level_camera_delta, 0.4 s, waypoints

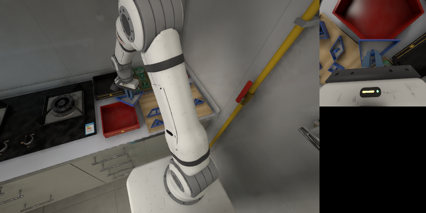R -160 592 515, 0 100 0, -93 0 36, 12. Base. Camera 688, 0 80 60, 100 0 0

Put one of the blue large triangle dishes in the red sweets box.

R423507463500500501496 B500500500
